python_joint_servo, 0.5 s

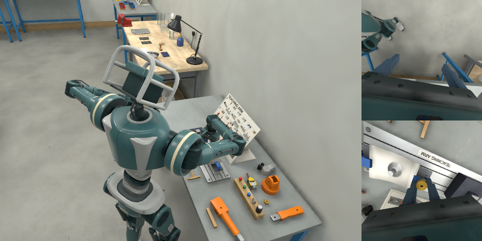R joints 69 21 -90 71 74 -77 54, 520 -101 871, 0 0 -100, 3 100 0, 26. L joints 70 85 -97 129 72 -71 2, 301 344 930, 0 0 -100, 71 70 0, 110. Torso joints 484. Base. Camera -530 -558 1956, 66 43 -62, 57 -82 5
right.servo_j([1.207, 0.365, -1.575, 1.246, 1.291, -1.337, 0.947])
right.gripper.move(0.026)
left.servo_j([1.229, 1.487, -1.685, 2.247, 1.250, -1.235, 0.027])
left.gripper.move(0.110)
torso.move(0.484)
base.move(0.000, 0.000, 0.000)

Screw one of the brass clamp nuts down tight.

right.servo_j([1.163, 0.366, -1.499, 1.251, 1.235, -1.383, 1.964])
right.gripper.move(0.000)
left.servo_j([1.231, 1.489, -1.683, 2.250, 1.251, -1.237, 0.027])
torso.move(0.483)
